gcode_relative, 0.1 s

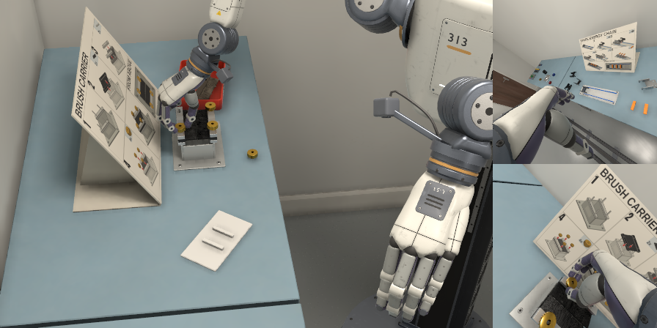R 211 -605 957, 1 1 -100, 78 -63 0, 17, tips 15 29 124, 23 62 125, 6 61 125, -10 43 56, -22 42 51. L 629 68 1285, 0 0 -100, -100 0 0, 96, tips 15 12 123, 21 -106 124, 4 -106 125, -13 -107 122, -28 -104 102. Camera 1237 217 1998, -63 -40 -66, -52 85 -1

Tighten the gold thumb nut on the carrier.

T1 G91 G1 X0.0 Y-1.0 Z-1.1 A-0.2 B-0.3 C-10.8 S2.4
